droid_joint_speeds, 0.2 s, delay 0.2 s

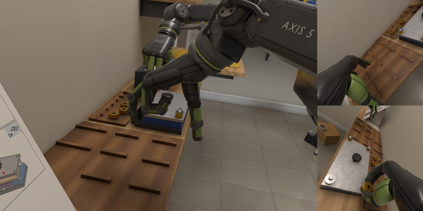R joints 94 52 -95 99 113 -53 -35, 483 -146 80, 1 4 -100, 27 96 4, 20, tips 15 27 124, 24 62 125, 6 63 125, -10 43 56, -22 42 51. L joints 91 79 -82 136 72 -69 44, 391 252 115, 0 0 -100, -96 27 0, 96, tips 16 11 123, 23 -105 125, 6 -105 125, -10 -40 66, -22 -39 60. Torso joints 333. Base. Camera 330 717 327, 15 -92 -35, -98 -20 10

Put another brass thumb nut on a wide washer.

[0.00, 0.00, 0.00, -0.01, 0.00, 0.00, -0.01, 0.94, 0.000, 0.000, 0.000, 0.000, 0.000, 0.000, 0.000, 0.000, 0.000, 0.000, 0.000, 0.000, 0.000, 0.000, 0.000, -0.06, -0.34, -0.02, -0.14, -0.12, -0.02, 0.11, 0.00, -0.003, -0.030, 0.006, 0.005, 0.018, 0.005, -0.001, 0.017, 0.001, 0.000, 0.000, 0.000, 0.000, 0.000, 0.000, 0.000, 0.000, 0.000, 0.00]
